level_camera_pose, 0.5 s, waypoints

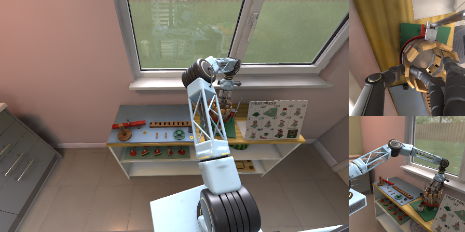R 382 726 881, -1 100 -10, -20 -10 -97, 8, tips 0 -16 175, 30 98 176, 0 15 178, -30 94 176. Camera 918, 0 72 69, 100 0 0
R596681470499600490480490403008t500500500i500500500m500500500r500500500

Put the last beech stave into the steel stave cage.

R595675470499600490480490402032t500486500i500517490m500513500r500520489
